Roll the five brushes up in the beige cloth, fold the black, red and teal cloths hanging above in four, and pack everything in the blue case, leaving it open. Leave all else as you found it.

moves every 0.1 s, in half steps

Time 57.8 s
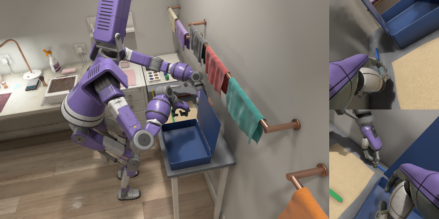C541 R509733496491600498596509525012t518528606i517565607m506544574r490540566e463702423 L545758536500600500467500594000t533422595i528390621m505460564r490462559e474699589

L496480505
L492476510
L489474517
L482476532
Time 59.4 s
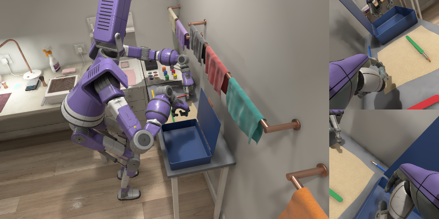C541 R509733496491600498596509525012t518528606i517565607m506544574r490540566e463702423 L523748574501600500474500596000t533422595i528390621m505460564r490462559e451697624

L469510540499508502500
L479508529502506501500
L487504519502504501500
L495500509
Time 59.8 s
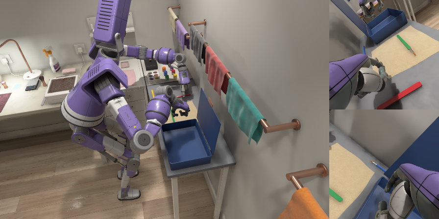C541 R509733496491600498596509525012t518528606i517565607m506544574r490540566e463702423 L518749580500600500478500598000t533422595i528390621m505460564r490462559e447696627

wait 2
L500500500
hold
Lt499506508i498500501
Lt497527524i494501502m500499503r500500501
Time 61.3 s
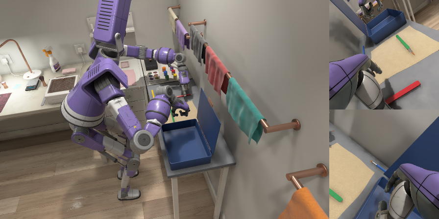C541 R509733496491600498596509525012t518528606i517566607m506544574r490540566e463702423 L518749580500600500478500598069t515510624i515396624m506456574r490460566e447696627

R505500517499502497500 Lt500487501i500511501
R510502531498504495500 Lt500490497i500513496
R514502543496504494500 Lt500490491i500511492
R518504555496506494500 Lt500488484i500511485
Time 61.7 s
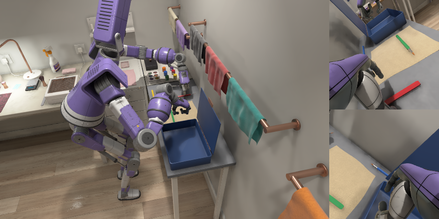C541 R511733502494600496597507523013t518527606i518566607m506544574r490540566e466706429 L518749580500600500478500598043t515493621i515414621m506456574r490460566e447696627

R521504561495506492500 Lt500491486i501511487
R522504563495506492500 Lt501490491i501510491
R524504562495506492500 Lt502490496i502510497
R527506554495508492500 Lt501493498i501506499
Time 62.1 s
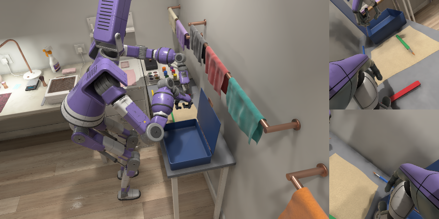C541 R515734513498600493598503519013t518527606i518566607m506544574r490540566e473711444 L518749580500600500478500598025t516481607i516426608m506456574r490460566e447696627

R532512546493508491500 Lt500498500i500505500
R540518536490508492500 Li500503500
R548522526489508494500 Lt501500500
R555526520489510494500 Lt501497500
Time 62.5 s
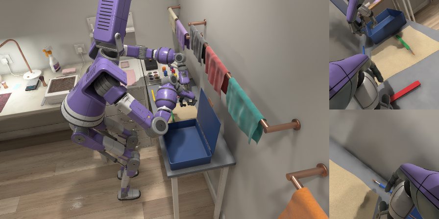C541 R523737521503599487599499513013t518527606i518566607m506544574r490540566e478712455 L518749580500600500478500598017t517477607i517433608m506456574r490460566e447696627

R556528516490510492500e519492537 Lt500499500i500501500
R555528513490510492500 Lt500496498i501505498m500500499r500500499
R553526513490510492500 Lt500498500i500501500m499500500r500500501
R546526508491508495500 L500502500t500496499i500503499m500500499r500500499
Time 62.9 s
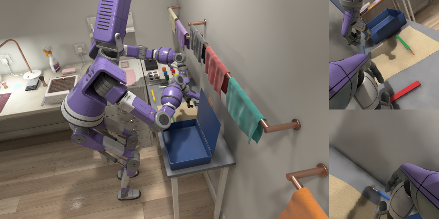C541 R536743524506597478600495505013t518527606i518566607m506544574r490540566e482710464 L518749580500600501478500598012t517473606i518436607m506456574r490460566e447696627

R540526502493506495500 L500506500t500499501i500498501m500500501r500500501
R536526496 L500510500
R529526491499502497500 L500514500
R523526485 L499518502t500501500
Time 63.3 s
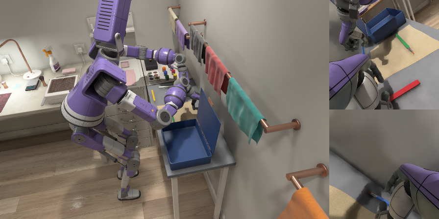C541 R543748524507596475600494502013t518527606i518566607m506544574r490540566e482710467 L518751580500600500478500598012t517472607i518434608m506457575r490460566e447697627

R519526481 L499520502
R519524481 L500520500
R519524483 L500520500
R516522485 L502522501500502500500
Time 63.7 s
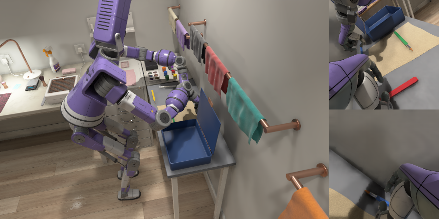C541 R547753520507596475600493502013t518527606i518566607m506544574r490540566e482710466 L518755581500600500478500598012t517473606i518434608m506456575r490460566e447698626

R513516488 L502520501
R507510492 L500516500
R504506495 L499514502
L500508500
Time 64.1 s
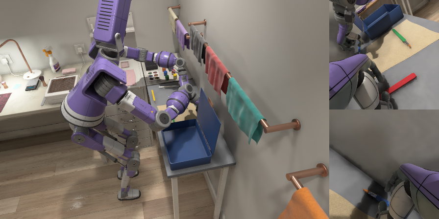C541 R549756518507596475600493502013t518527606i518566607m506544574r490540566e481711465 L518759581500600500479500598012t517473606i518434608m506456575r490460566e447700625

R501502498 L500504500
L500502500
hold
hold
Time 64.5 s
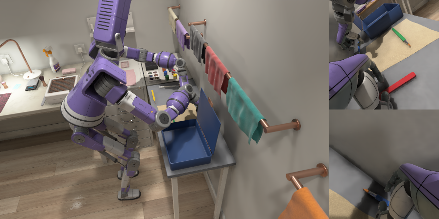C541 R549756518507596475600493502013t518527606i518566607m506544574r490540566e481711465 L518759581500600500479500598012t517473606i518434608m506456575r490460566e447700625

R501500498496498501500
R503502497494498500500 L500502500
R504504495489496500500 L500506500
R505508491485494501500e511490506 L500510500
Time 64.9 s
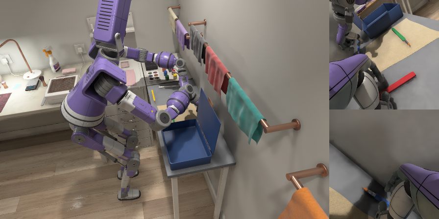C541 R550757517508595469600494505013t518527606i518566607m506544574r490540566e482710465 L518760581500600500479500598012t517473606i518434608m506456575r490460566e447700624

R507508488480494501500 L500512500
R507510486480494501500 L501514498
R504512489483494500500 L501514498
R505512491487494500500 L500512500
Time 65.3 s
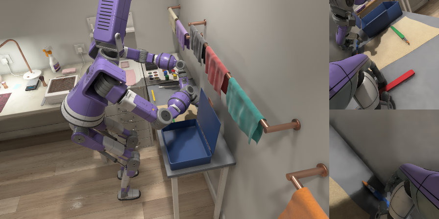C541 R551759514509590458599495510013t518527606i518566607m506544574r490540566e483709467 L518763581500600500479500598012t517473606i518434608m506456575r490460566e447701623

R504512495492496499500 L499510502
R501514496496498501500 L500510500
R501516496 L500508500
R503514497i500501501 L500506500
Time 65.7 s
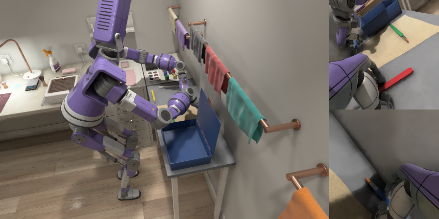C541 R551761513509589455599496511013t518527606i518566607m506544574r490540566e483709467 L518764581500600500479500598012t517473606i518434608m506456575r490460566e447702623

R503514499
R503514499
R501512498
R501508498 Li499499500
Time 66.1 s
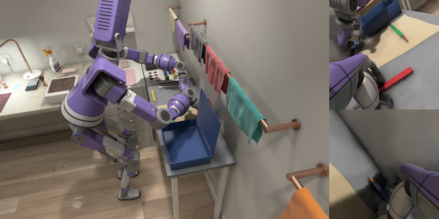C541 R551764513509589455599495512013t518527606i518566608m506544574r490540566e483710468 L518765581500600500479500598012t517473606i518434608m506456575r490460566e447702623

hold
hold
R503502499t500501501i500498500 Lt500498500i500501500
Rt500505501i500495500 Lt500495500i500505500
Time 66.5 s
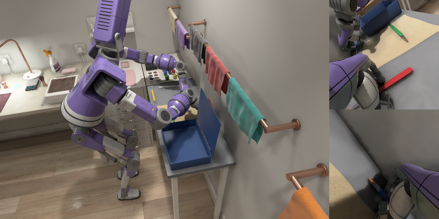C541 R551764513509589455599495511012t517528606i518565608m506544574r490540566e483710468 L518765581500600500479500598011t517472606i517434607m506456575r490460566e447702623

Rt500505500i500495499
Ri501494500 Li500505500
Ri501495500 Li500505500
Rt501502500i501495500 Lt500499500
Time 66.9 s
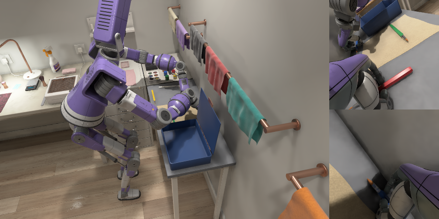C541 R552764513509589455599496511004t517532606i519559608m506544574r490540566e483710468 L518765581500600500479500598004t517468607i518440608m506457574r490460566e447702623

Rt500502500i500495500 Lt500498500i500505500
Rt500499500i500499500 Lt500497500i500505500
Rt500502498i500498498m500500499r500500499 Lt500500499i500501499
Rt501504498i501496497m500500497r500500497 Lt501498498i501502498m500500498r500500498
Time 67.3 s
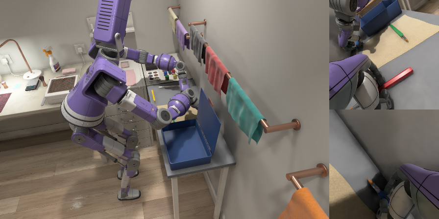C541 R552764513509589455599496511003t517533606i518557607m506544573r490540565e483710468 L518765581500600500479500598003t517467607i518442608m506457574r490460566e447702623

Rt501503498i501497498 Lt501496497i501503497m500500497r500500497
Rt500502499m500500497r500500497 Lm500500497r500500497
Ri501496498m500500497r500500497 Lt500496499i500504499m500500497r500500497
Rt499502499i500495498m500500497 Lm500500497r500500497
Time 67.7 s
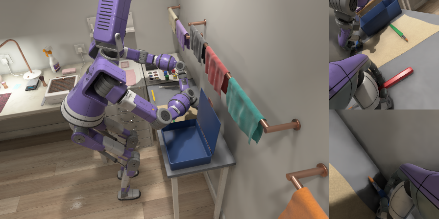C541 R552764513509589455599496511002t518534606i519558607m506544569r490540561e483710468 L518765581500600500479500598001t518466606i518442607m506456570r490460562e447702623

Rm500500497r500500497 Lm500500497r500500497
Rm500500497 Lm500500497r500499497
Rt500502499i501495498m500500497r500501498
Rm500500497 Li501504498m500500497r500499497
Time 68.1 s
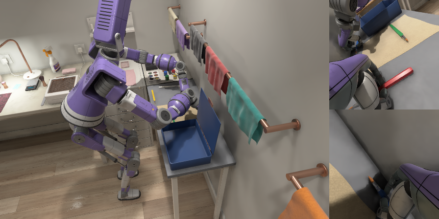C541 R551764513509589455599496511002t518534606i518558608m507544566r490540558e483710468 L518765581500600500479500598001t517466606i518443608m506456567r490459559e447702623

Rr500501499
Rm500501498r500501499 Lm500500497r500499498
hold
Rr500501499
Lm500499499r500499499
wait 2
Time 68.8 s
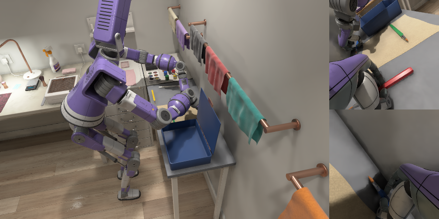C541 R552764513509589455599496511002t518534606i519558608m506545563r490542556e483710468 L518765581500600500479500598002t517466606i519443607m506455563r490457556e447702623

R500500500 L500498500
R498496499 L500496500
R498490499t499502499r499501499 L500492500
R499486502t499500500i500497499m500500501r500500501 L500488500
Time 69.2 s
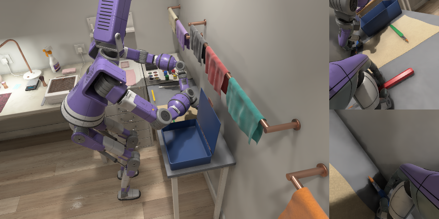C541 R551763513509589455599496511002t518534606i519557608m506545563r490543556e483710468 L518764581500600500479500598002t517466606i519443607m506455563r490457556e447702623

R499484502m500499503r500499502 L501484498498498499500
R499484504i501497498r500499503 L499482497500494500500
R497488501m500500503 L494482494500490500500e489488517
R499492502 L489480490500484500500
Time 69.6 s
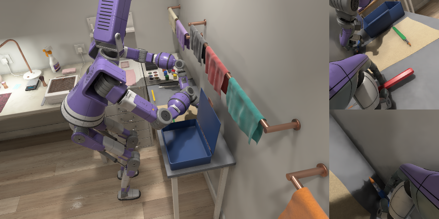C541 R551760513509589455599496511002t517533606i519557608m506544566r490542559e483709467 L518760580500600500476500597002t517466606i519443607m506455563r490457556e446700625

R500496500 L484478486500476500500
Rm500500501r500499501 L481476482500470500500
L480476480500468500500
L478478479497468501500
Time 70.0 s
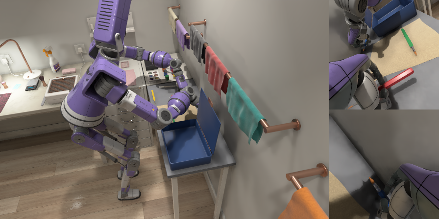C541 R551760513509589455599496511003t517533606i519557608m506544568r490541560e483709467 L514756577500600501458499591002t517466606i519443607m506455563r490457556e440698630

L478478477497468501500
L478480477500468500500
L478482473500466500500
L479488469500466500500
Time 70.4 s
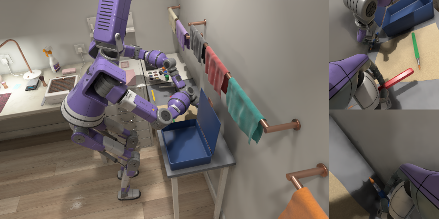C541 R551760513509589455599496511003t517533606i519557608m506544568r490541560e483709467 L510751572500600500438500578002t517466606i519443607m506455563r490457556e435698633

L481494465500468500500
L482498462500466500500
L483502460500466500500
L483502460500466500500
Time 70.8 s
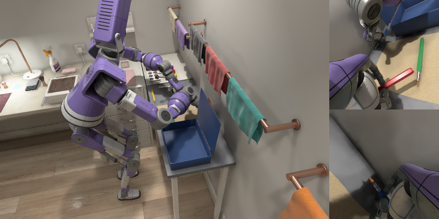C541 R551760513509589455599496511003t517533606i519557608m506544568r490541560e483709467 L506751565500600500421500562002t517466606i519443607m506455563r490457556e433702631

L483502460500466500500
L483500460500468500500
L483502460500466500500
L483502460500466500500
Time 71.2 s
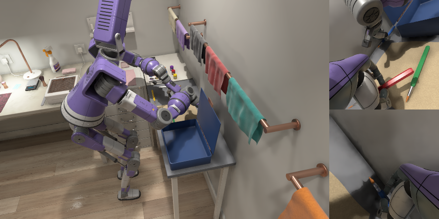C541 R551760513509589455599496511003t517533606i519557608m506544568r490541560e483709467 L502751556500600500409500542002t517466606i519443607m506455563r490457556e433709625

L483502460500466500500
L483502460500468500500
L483502460500468500500e508536450
L483502460500468500500e509534446
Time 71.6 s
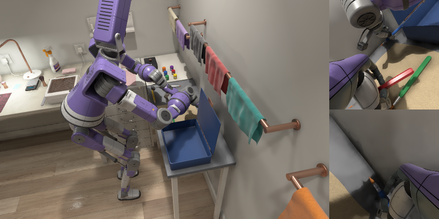C541 R551760513509589455599496511003t517533606i519557608m506544568r490541560e483709467 L499751548500600499402500519002t517466606i519443607m506455563r490457556e433718615

L483502460502468501500e508536441
L484504462502470501500e507534439
L486506461500474500500e506530443
L488512462500478500500e504524446
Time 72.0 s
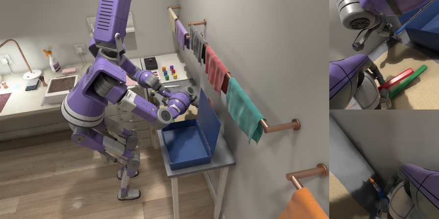C541 R551760513509589455599496511003t517533606i519557608m506544568r490541560e483709467 L495752540500600499400500497002t517466606i519443607m506455563r490457556e434725604

L492516463502484501500
L498518465502490501500
L498518470500494500500
L499516474500496500500
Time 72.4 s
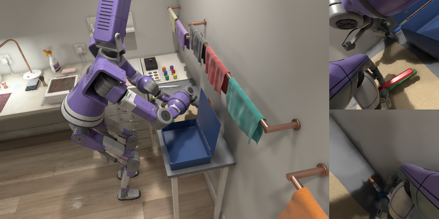C541 R551760513509589455599496511003t517533606i519557608m506544568r490541560e483709467 L494756533500600500401500489002t517466606i519443607m506455563r490457556e435728595

L498512482500496500500
L500508489
L500504494
hold
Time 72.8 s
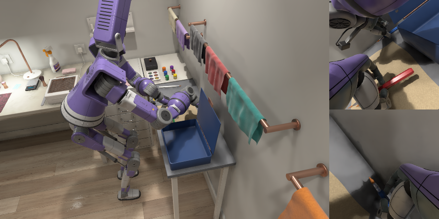C541 R551760513509589455599496511003t517533606i519557608m506544568r490541560e483709467 L494757531500600500401500487002t517466606i519443607m506455563r490457556e435729592

hold
hold
L501502503t501496498
L501504503500498500500
L500510500500496500500
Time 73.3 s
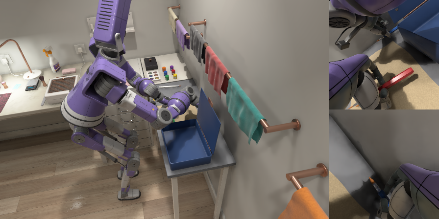C541 R551760513509589455599496511003t517533606i519557608m506544568r490541560e483709467 L494758531500600500401500486002t518466606i519443607m506455563r490457556e435729592

L500512500500496500500
L500514500500496500500
L499514502500496500500
L498512499
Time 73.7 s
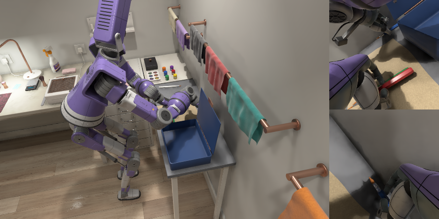C541 R551760513509589455599496511003t517533606i519557608m506544568r490541560e483709467 L494761531500600500401500483002t518466606i519443607m506455563r490457556e434730591

L500508500500498500500
hold
hold
hold
Lt500498499i500502499
